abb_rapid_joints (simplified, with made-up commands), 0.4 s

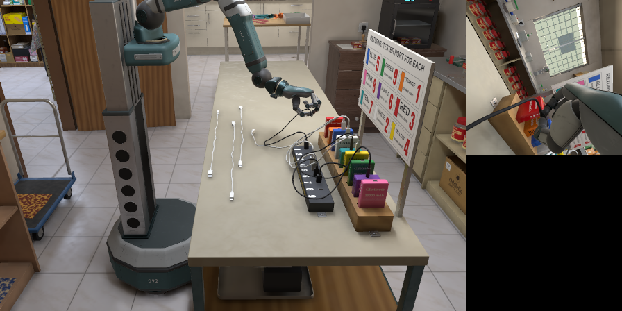R joints 27 65 92 -47 -29, 687 -318 124, 38 -51 -77, 89 -2 45, 0, tips 18 35 106, 19 55 108, 7 44 65. Torso joints 800. Base. Camera 420 -1654 639, -2 89 -45, 100 1 -1
MoveAbsJ [26.7,65.2,91.8,-47.0,-28.8], v10, fine, tool0;
g_MoveTo 0.0;
Set_thumb [17.6,35.0,106.4];
Set_index [18.7,55.3,108.0];
Set_middle [6.7,44.2,64.8];
Set_torso [800.3];
Set_base [0.0,0.0,0.0];

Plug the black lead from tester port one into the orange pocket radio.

MoveAbsJ [27.7,61.2,92.2,-42.0,-6.5], v80, fine, tool0;
g_MoveTo 0.2;
Set_thumb [17.8,39.7,104.5];
Set_index [19.6,50.4,104.8];
Set_middle [6.8,45.1,63.5];
